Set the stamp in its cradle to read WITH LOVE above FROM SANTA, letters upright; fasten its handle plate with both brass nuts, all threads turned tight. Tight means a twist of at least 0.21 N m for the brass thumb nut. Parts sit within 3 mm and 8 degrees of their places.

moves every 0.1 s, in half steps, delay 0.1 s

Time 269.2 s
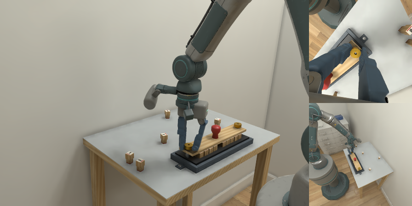C520 R525613453500600499410500543025e565474410

R512500509500614497500
R513500508500614497500
R515500504499614498500
R514500502500610500500
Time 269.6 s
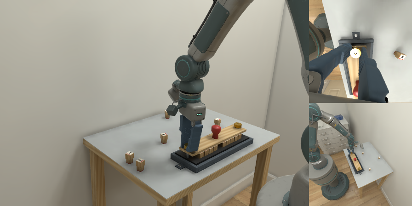C520 R527613455500600500471500596025e566474411

R514500499500596500500
R512500499499574498500
R507500500499542498500
R504500499
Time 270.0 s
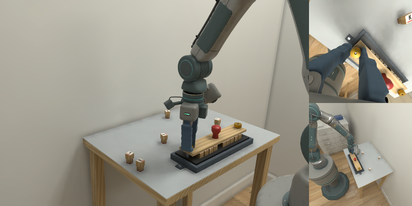C520 R529613455500600500538499592025e567473411

R503500500500502500500
hold
hold
R503500500500500500510
hold
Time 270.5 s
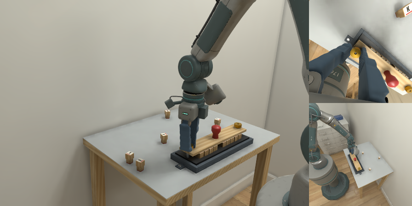C520 R529613455501600500545499589025e567473411

hold
hold
R502500499500494500500
R500498503500470500500
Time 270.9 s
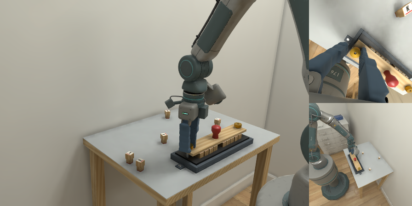C520 R529613455501600500545500589035e567473411

R496498508500442500500
R492498506500414500500
R487498500500394500500
R484498495500386500500
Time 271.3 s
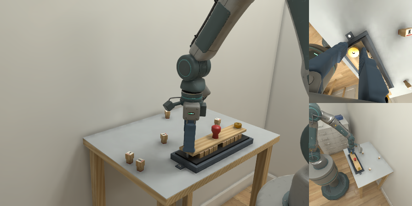C520 R528613456501600500499500600035e566474412

R485498494501384502500
R487498490500384503500
R489498486498384501500
R491498484500386500500
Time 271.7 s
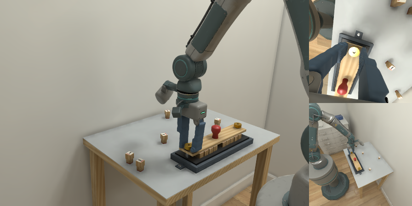C520 R525613455501600500425501566035e565474411

R494498485501386502500
R500498483500386503500
R502498483498384501500
R506498481500384500500
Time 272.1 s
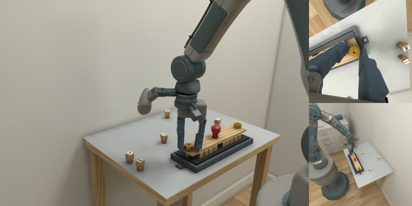C520 R524613452500600500401500488035e565474410

R508498484500384500500
R512498486500386500500
R514498489497386500500
R516498491499384498500
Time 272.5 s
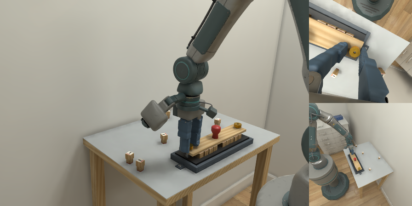C520 R525613449500600500443501418035e566473408

R516498495500384500500
R518498497500384500500
R518498501500386500500
R516498505500386500500
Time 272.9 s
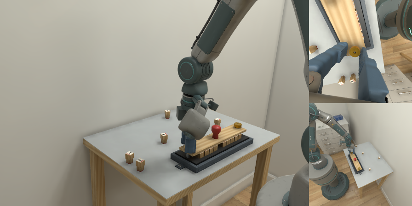C520 R529613448500600500524500403035e567472407

R513498508500388500500
R509498508499402498500
R504498509500424497500
R500500507502458499500
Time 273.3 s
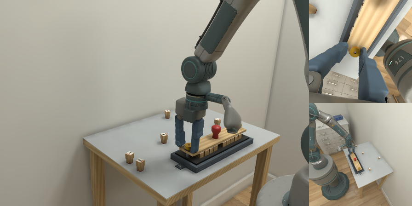C520 R531613450501600499584499445035e568472408

R500498503500486500465
R500498500
hold
hold
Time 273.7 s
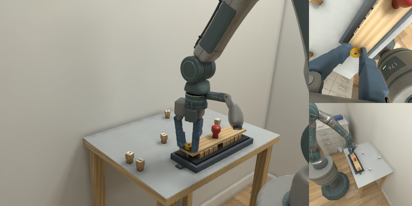C520 R531613451501600499590499456025e568472408

R499498498501506502500
R498500497503530500500
R495500494503558500500
R492500493501588502500
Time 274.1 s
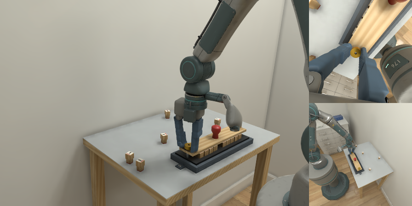C520 R530613450501600500582499443025e568472408

R490500493501608502500
R488500494501618502500
R486500495501620502500
R486500501501622502500
